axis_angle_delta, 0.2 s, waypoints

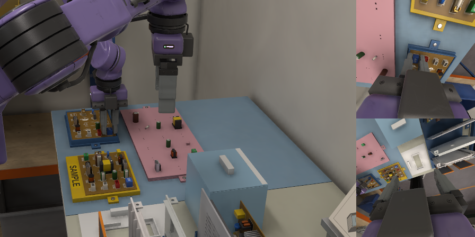R 412 -240 1115, 0 0 -100, -28 -96 0, 94. L 414 188 835, 0 0 -100, -100 10 0, 19. Base. Camera 106 -1045 1484, 35 83 -44, 93 -36 4

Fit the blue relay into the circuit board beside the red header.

right position: 0.0 0.0 0.0
left position: 0.0 0.0 0.0; rotation: 0.44 0.36 0.82 0.1; gripper: 2.9
base: 0.0 0.0 0.0
